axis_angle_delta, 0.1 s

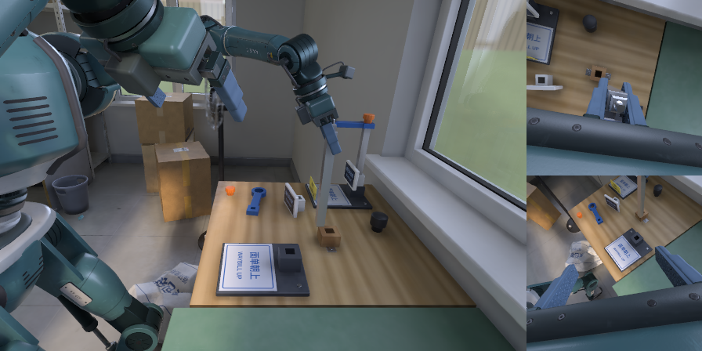R 379 -132 409, 30 68 -67, 90 -43 -3, 110. L 635 116 280, 46 0 -89, 0 -100 1, 20. Base. Camera 446 -510 478, 5 92 -40, 100 -4 4

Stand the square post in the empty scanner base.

right position: 0.0 0.0 0.0
left position: -3.8 -3.4 0.9; rotation: -0.64 0.60 -0.48 0.1; gripper: 0.0
base: 0.0 0.0 0.0
